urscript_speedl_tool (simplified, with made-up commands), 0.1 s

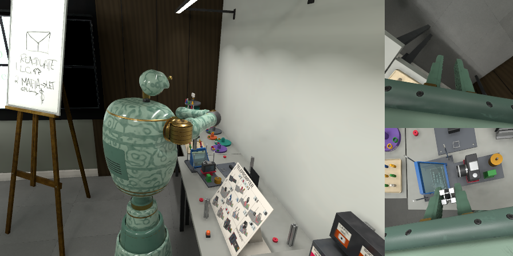R 50 638 1563, 47 87 18, 35 0 -94, 22. L -230 754 1876, -1 100 -1, -65 0 76, 22. Base. Camera 919, 1 35 94, 100 -4 0

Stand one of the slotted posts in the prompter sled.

right: speedl(in_tool([-0.035, -0.006, 0.055, 0.00, 0.00, 0.00]), a=5)
right: rq_move(255)
left: speedl(in_tool([0.000, 0.000, 0.000, 0.00, 0.00, 0.00]), a=5)
left: rq_move(205)
set_base([0.000, 0.000, 0.00])
